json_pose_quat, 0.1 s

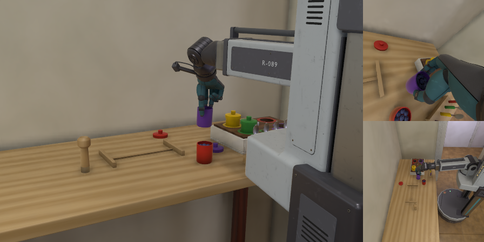R 617 113 151, 0 1 -100, 79 -62 -1, 45, tips 15 15 122, 24 75 123, 6 75 123, -8 28 66, -17 31 57. Base. Camera -598 592 464, 92 -30 -26, -31 -95 2
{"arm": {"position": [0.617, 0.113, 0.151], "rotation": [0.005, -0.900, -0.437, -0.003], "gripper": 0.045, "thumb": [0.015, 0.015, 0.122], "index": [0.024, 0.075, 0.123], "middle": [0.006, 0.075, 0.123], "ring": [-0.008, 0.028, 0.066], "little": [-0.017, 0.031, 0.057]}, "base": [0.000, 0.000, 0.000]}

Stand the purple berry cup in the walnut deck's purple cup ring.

{"arm": {"position": [0.634, 0.064, 0.163], "rotation": [0.000, -0.890, -0.456, -0.002], "gripper": 0.031, "thumb": [0.016, 0.028, 0.120], "index": [0.023, 0.069, 0.122], "middle": [0.006, 0.066, 0.121], "ring": [-0.008, 0.028, 0.064], "little": [-0.016, 0.031, 0.058]}}
